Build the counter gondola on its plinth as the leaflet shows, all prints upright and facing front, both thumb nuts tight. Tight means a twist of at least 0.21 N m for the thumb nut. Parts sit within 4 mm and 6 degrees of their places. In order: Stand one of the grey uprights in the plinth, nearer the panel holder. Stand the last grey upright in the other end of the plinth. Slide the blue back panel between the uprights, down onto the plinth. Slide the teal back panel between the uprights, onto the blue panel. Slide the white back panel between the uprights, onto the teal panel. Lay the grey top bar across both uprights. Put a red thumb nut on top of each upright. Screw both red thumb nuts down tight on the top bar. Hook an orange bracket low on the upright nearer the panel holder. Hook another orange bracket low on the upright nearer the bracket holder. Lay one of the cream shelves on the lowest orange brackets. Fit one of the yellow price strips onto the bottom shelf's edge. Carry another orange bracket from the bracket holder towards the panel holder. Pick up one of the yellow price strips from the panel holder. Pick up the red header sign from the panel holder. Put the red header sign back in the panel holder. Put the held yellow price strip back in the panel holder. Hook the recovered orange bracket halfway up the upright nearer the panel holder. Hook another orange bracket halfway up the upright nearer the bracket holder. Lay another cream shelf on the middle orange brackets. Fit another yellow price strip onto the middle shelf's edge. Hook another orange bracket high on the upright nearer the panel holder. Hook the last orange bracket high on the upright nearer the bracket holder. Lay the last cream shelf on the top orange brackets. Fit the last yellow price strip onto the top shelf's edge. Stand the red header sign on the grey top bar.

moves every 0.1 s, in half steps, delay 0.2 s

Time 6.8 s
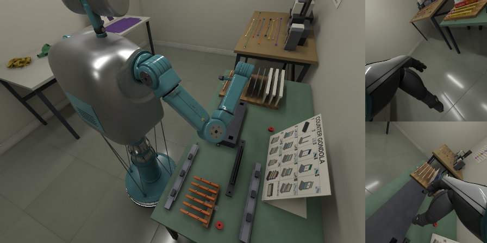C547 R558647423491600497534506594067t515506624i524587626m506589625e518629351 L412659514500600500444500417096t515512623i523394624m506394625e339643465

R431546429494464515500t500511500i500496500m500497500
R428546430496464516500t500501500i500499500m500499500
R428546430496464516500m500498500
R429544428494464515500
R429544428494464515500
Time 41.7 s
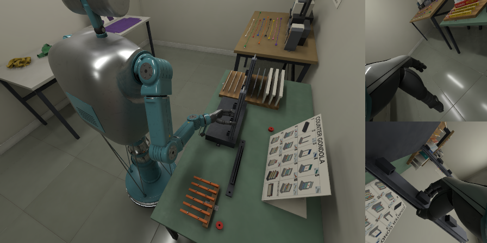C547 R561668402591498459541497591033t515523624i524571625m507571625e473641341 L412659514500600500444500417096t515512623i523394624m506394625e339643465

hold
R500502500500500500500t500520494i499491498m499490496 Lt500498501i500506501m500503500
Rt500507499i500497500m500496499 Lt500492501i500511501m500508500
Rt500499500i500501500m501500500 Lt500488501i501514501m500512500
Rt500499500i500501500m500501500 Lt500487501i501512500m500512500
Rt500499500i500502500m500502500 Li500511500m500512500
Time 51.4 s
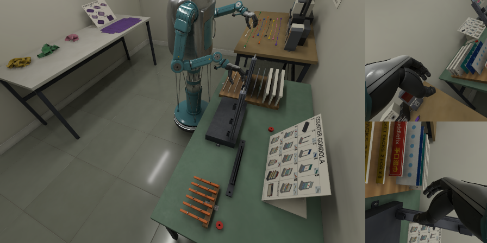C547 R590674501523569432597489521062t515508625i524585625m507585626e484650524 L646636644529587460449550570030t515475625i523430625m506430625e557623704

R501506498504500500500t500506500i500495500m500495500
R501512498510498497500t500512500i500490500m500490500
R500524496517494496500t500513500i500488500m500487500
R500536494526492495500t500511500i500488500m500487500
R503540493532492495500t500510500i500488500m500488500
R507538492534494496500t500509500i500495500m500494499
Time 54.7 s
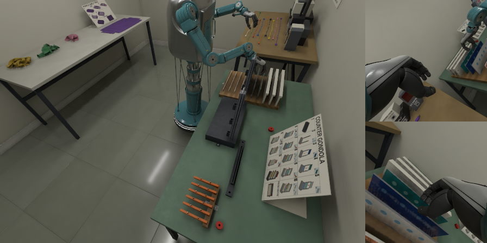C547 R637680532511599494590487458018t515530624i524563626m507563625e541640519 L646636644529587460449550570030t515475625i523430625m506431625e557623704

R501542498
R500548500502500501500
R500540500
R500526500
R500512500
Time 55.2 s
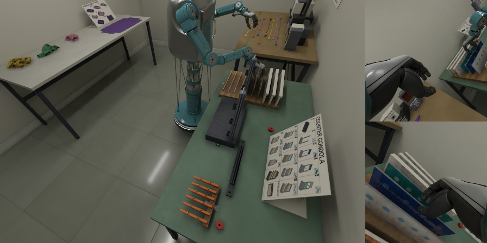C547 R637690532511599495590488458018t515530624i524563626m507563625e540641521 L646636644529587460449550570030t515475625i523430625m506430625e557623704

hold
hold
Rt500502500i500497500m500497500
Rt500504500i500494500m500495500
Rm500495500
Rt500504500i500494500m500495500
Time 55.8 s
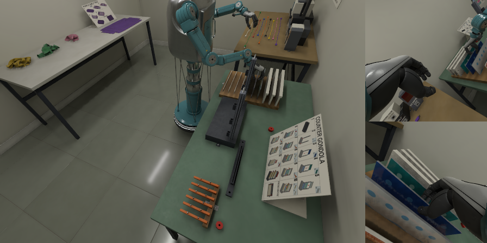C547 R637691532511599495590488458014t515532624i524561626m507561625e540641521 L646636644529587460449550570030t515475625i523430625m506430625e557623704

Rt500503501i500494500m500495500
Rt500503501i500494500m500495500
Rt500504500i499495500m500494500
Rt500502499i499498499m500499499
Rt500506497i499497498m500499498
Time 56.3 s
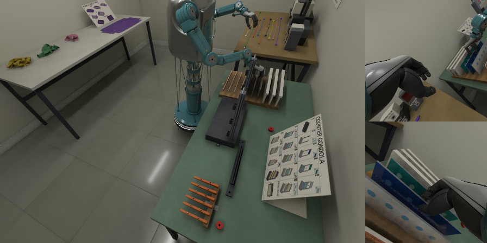C547 R637691532511599495590488458003t515536625i525554626m507554626e540641521 L646636644529587460449550570030t515475625i523430625m506430625e557623704

Rt500510497i499495498m499497498
Rt501511497i500498499
Rt501510497
Ri499499499m500499499
R500492500501500503500i499499499
R503482499503500508500
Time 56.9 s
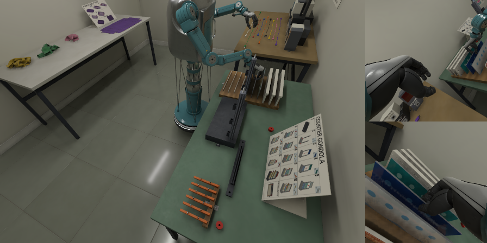C547 R637691532511599495590488458001t515535625i524551626m506552625e540641521 L646636644529587460449550570030t515475625i523430625m506431625e557623704

R505468498506500513500
R504454500507500515500
R502432501506500511500
R499414497e516484480
R494410489500498496500
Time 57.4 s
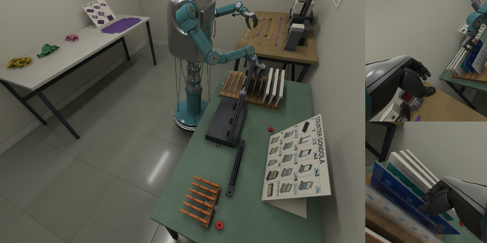C547 R638684532501600499591498458001t515536624i523551626m506553624e545638520 L646636644529587460449550570030t515475625i523430625m506430625e557623704

R488416476498498489500
R478420457497496480500m500496498e467498434
R468422438495494473500e449496414
R462422430495492473500e443496420
R462420430496492477500e445492432
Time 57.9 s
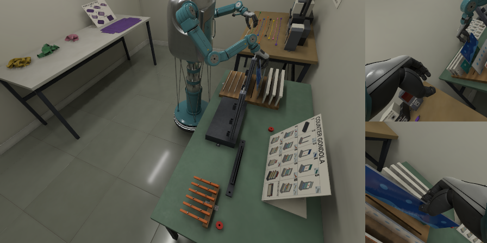C547 R634659523515599498591485460001t514536624i523550626m507553624e539636506 L646636644529587460449550570030t515475625i523430625m506431625e557623704

R464418431497494480500e453484437
R464418431498496484500
R462418430498496489500
R463418428498494489500
R463420428499494491500
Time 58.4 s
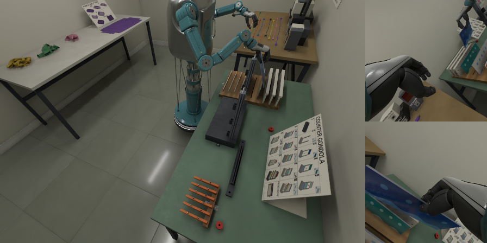C547 R626639506531595497589470466001t514536624i523550626m507553624e527632489 L646636644529587460449550570030t515475625i523430625m506430625e557623704

R461420429498496495500
R461420429499498497500
R461422429499498497500
R459422429
R457424428499498502500
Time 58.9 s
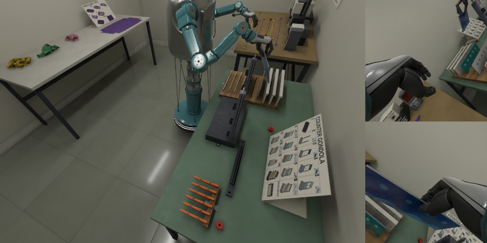C547 R616618487537593497588464470001t514536624i523550626m507553624e518621475 L646636644529587460449550570030t515475625i523430625m506431625e557623704

R456424425500498504500i501501499
R455426427499500508500
R453428426498502510500
R449432425499504513500
R445436425500506517500
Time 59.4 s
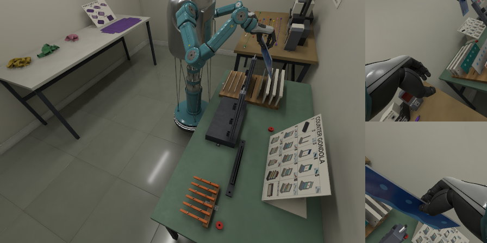C547 R603596465533594497590467471001t514536624i524550626m507553624e512607466 L646636644529587460449550570030t515475625i523430625m506431625e557623704

R442440427500508523500
R443450431500510528500
R445464436499512530500
R453480450500512528500
R462494464499510525500t503509497m499496498e496464494
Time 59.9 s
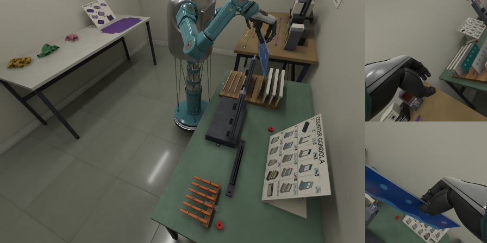C547 R589583447515599495592485465001t514536624i524550626m507553624e512591461 L646636644529587460449550570030t515475625i523430625m506430625e557623704

R474514477497508518500e481476495
R484530485498506512500e475494497
R492532493
R498524499
hold
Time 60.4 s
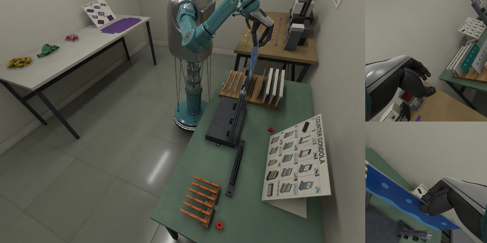C547 R581585439497600494591500458001t515535624i524550626m506552624e508586460 L646636644529587460449550570030t515475625i523430625m506430625e557623704

hold
R500500500
R500500500
hold
hold
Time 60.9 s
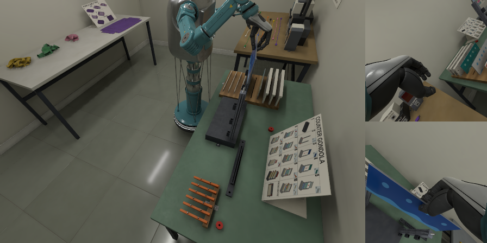C547 R581588439497600494591500458001t515535624i524550626m506552624e507587460 L646636644529587460449550570030t515475625i523430625m506430625e557623704

R500500500501504498500
R503502499499508497500
R503504499500512496500
R503506499500514496500
R500516500
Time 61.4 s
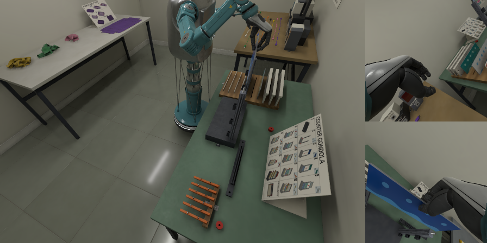C547 R581588439499600494589498454001t515535624i524550626m506552624e507588460 L646636644529587460449550570030t515475625i523430625m506430625e557623704

R500526500499504497500
R501530503
R501528503503500499500
R498524499505500498500
R496518494508500497500
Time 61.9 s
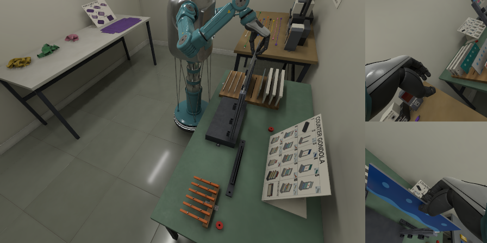C547 R582594440500600494586496450001t515535624i524550626m506552624e503590460 L646636644529587460449550570030t515475625i523430625m506431625e557623704

R495514492508500497500
R497512490506500496500
R498508495
hold
hold
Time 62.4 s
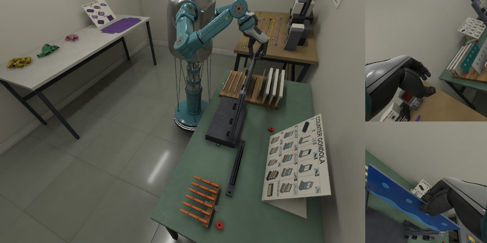C547 R581598438503600499586497449001t515535624i524550626m506552624e499591460 L646636644529587460449550570030t515475625i523430625m506431625e557623704

hold
R500512500
R500528500
R500554500
R500576500
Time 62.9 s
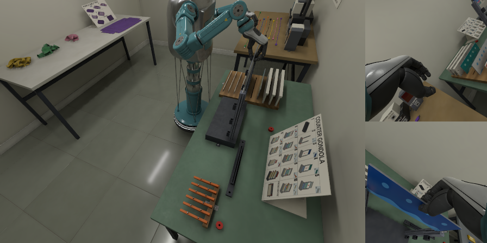C547 R581603438503600499586496449001t515535624i524550626m506552624e497592461 L646636644529587460449550570030t515475625i523430625m506431625e557623704

R500592500
R500598500
R499600502
R499598502
R499598502t501509498
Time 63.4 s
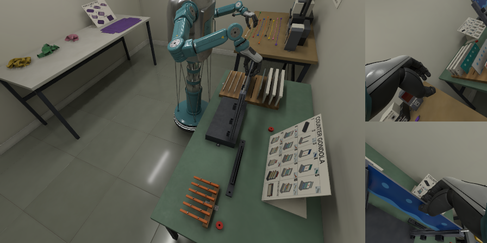C547 R581625438503600499586497449001t515535624i524550626m506552624e489597463 L646636644529587460449550570030t515475625i523430625m506430625e557623704

R500600500
R500600500
R499600502
R499600502
R497598501
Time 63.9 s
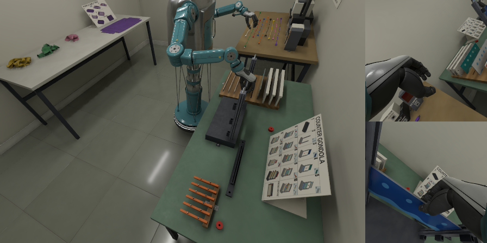C547 R581652438503600499586497449001t515536625i524550626m506552624e487606466 L646636644529587460449550570030t515475625i523430625m506431625e557623704

R497592501
R499586502
R500568500
R500552500
R500534500500500500500
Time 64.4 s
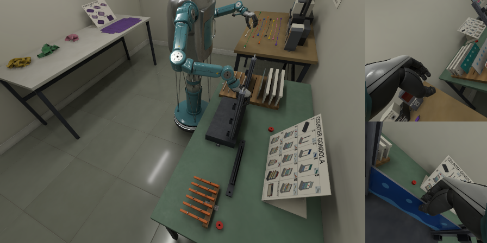C547 R581676439503600499586497449001t515536625i524551626m506552624e489617471 L646636644529587460449550570030t515475625i523430625m506431625e557623704

R499520502
R500508500
hold
hold
R500506500
hold
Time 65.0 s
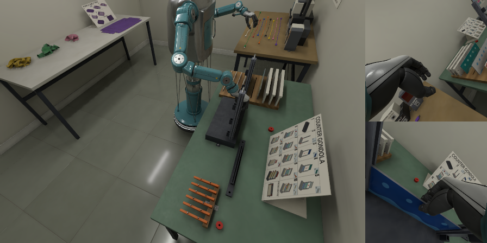C547 R581681438504600499586496449001t515536625i524550626m506552624e490619473 L646636644529587460449550570030t515475625i523430625m506431625e557623704

R499508502
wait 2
Rt502507498i501502501m500497499
Rt501502499i500501500m500499499
Rt500499500m500501500
Rt500498500i500501500m500501500
Rt500498500i500503501m500502500
Rt500498500m500503500
Rt500495500i500507500m500506500
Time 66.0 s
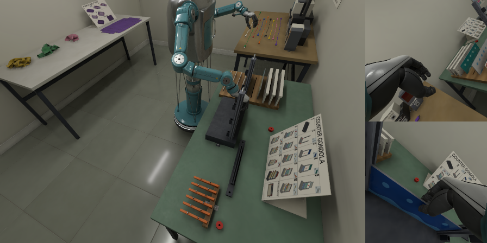C547 R581681439503600499586497449003t514533625i523550626m506553624e491619473 L646636644529587460449550570030t515475625i523430625m506430625e557623704

Ri500513500m500508501
Rt501498500i500511499
Rt501501500
Ri500502500
hold
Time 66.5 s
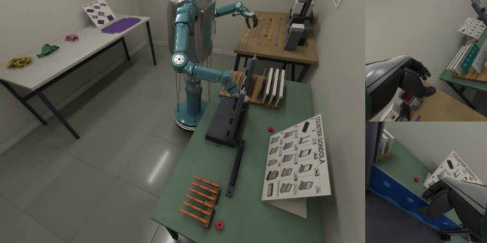C547 R581682439503600499586497449018t515529625i523563626m506562625e490619473 L646636644529587460449550570030t515475625i523430625m506431625e557623704

R500498500i500499500
R500488500
R498474499
R498458499
R499452504
R493460519500498500500
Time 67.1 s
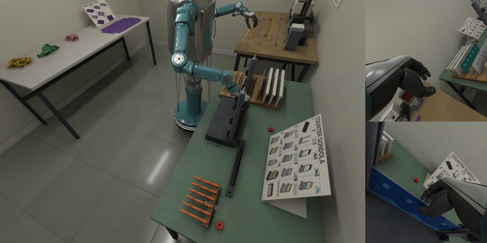C547 R580678439503600499586497449017t515530625i523563626m506563625e489617472 L646636644529587460449550570030t515475625i523430625m506431625e557623704

R482472536501496498500
R469480559500494496500
R462482578500492494500
R463484593500492494500
R470484602499492491500
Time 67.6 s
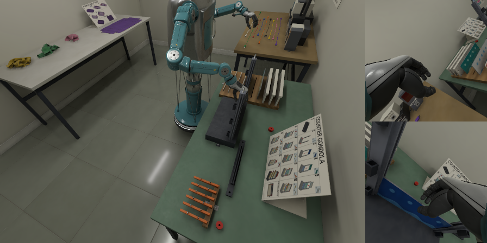C547 R574669450506600499588494453017t515530625i523563626m506563625e478610470 L646636644529587460449550570030t515475625i523430625m506430625e557623704

R483486607498492493500e466500517
R498486606498492493500
R518490605498494493500
R532494602497496492500
R549496596496496494500
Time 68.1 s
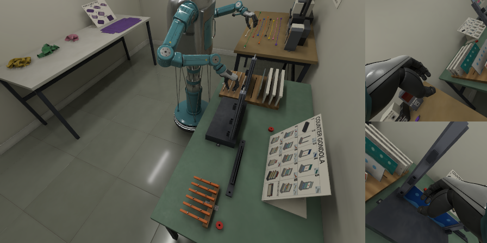C547 R571665475513599498590487459017t515530625i523563626m506563625e471613476 L646636644529587460449550570030t515475625i523430625m506430625e557623704

R560498589496496494500
R571502583496498494500
R578506577498500495500
R585508569497500497500
R589510564497500497500
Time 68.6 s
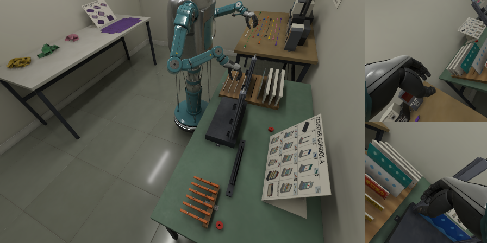C547 R585665500519598494590480461017t515530625i523563626m506563625e488637490 L646636644529587460449550570030t515475625i523430625m506430625e557623704

R591514558495500496500
R594516551e593524548
R596518545497502497500e592512546
R598522542e589504547
R597526537499502497500e586496544
